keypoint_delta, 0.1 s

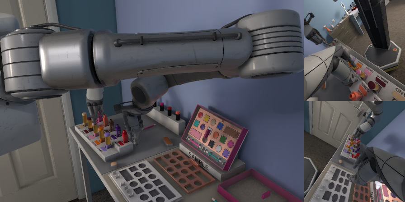R -73 452 757, 0 100 0, -40 0 92, 14, tips 15 30 134, 17 72 136, 7 47 80, -11 43 71. L -254 510 1014, 0 100 1, -20 -1 98, 14, tips 15 -29 135, 16 -72 135, 6 -46 80, -11 -44 71. Camera 614, -1 39 92, 100 3 0

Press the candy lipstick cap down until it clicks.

R499500500499500503503500495t500500500i500499500m500500500r500500500 L499503503502501495500501503t500500500i500501500m500500500r500500500
